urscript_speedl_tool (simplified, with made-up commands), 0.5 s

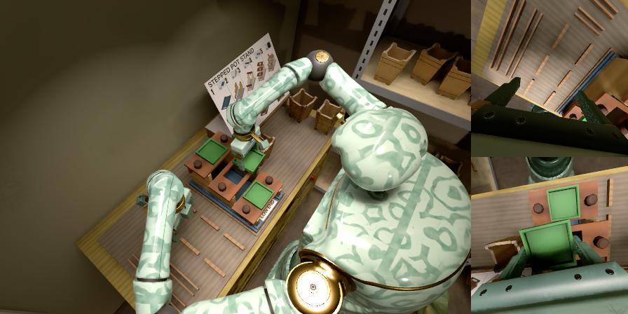R 26 733 507, 11 99 -7, -55 1 -84, 85. L -185 735 280, 0 100 0, 30 0 95, 110. Base. Camera 1739, -2 82 57, 100 3 0

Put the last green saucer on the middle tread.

right: speedl(in_tool([-0.058, 0.084, 0.052, -0.01, 0.01, 0.12]), a=5)
right: rq_move(81)
left: speedl(in_tool([0.000, 0.000, 0.000, 0.00, 0.00, 0.00]), a=5)
left: rq_move(0)
set_base([0.000, 0.000, 0.000])
